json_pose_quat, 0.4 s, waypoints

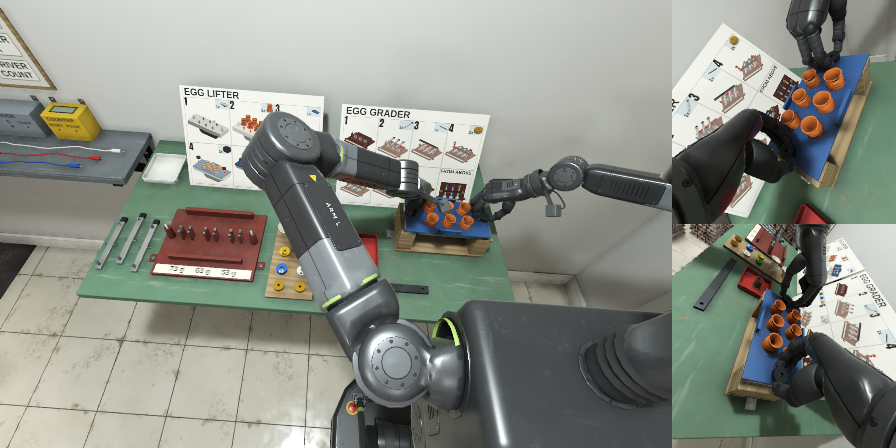R 475 -104 123, 1 -1 -100, 29 96 0, 20, tips 15 29 124, 24 64 125, 6 64 125, -10 41 57, -22 42 51. L 475 97 124, -1 1 -100, -81 59 1, 19, tips 15 -30 124, 24 -65 125, 6 -64 125, -10 -41 57, -22 -42 51. Base. Camera -103 303 842, 58 0 -81, 6 -100 4
{"right": {"position": [0.475, -0.104, 0.123], "rotation": [0.004, 0.145, 0.989, -0.002], "gripper": 0.020, "thumb": [0.015, 0.029, 0.124], "index": [0.024, 0.064, 0.125], "middle": [0.006, 0.064, 0.125], "ring": [-0.010, 0.041, 0.057], "little": [-0.022, 0.042, 0.051]}, "left": {"position": [0.475, 0.097, 0.124], "rotation": [0.001, 0.453, -0.891, -0.006], "gripper": 0.019, "thumb": [0.015, -0.030, 0.124], "index": [0.024, -0.065, 0.125], "middle": [0.006, -0.064, 0.125], "ring": [-0.010, -0.041, 0.057], "little": [-0.022, -0.042, 0.051]}, "base": [0.000, 0.000, 0.000]}

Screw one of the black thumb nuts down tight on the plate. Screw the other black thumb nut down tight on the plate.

{"right": {"position": [0.473, -0.105, 0.123], "rotation": [0.003, 0.320, 0.947, 0.005], "gripper": 0.003, "thumb": [0.017, 0.046, 0.119], "index": [0.023, 0.056, 0.123], "middle": [0.006, 0.057, 0.122], "ring": [-0.010, 0.043, 0.056], "little": [-0.021, 0.042, 0.051]}, "left": {"rotation": [0.001, 0.285, -0.958, -0.005], "gripper": 0.004, "thumb": [0.016, -0.050, 0.117], "index": [0.022, -0.054, 0.121], "middle": [0.006, -0.056, 0.122], "little": [-0.021, -0.041, 0.052]}}
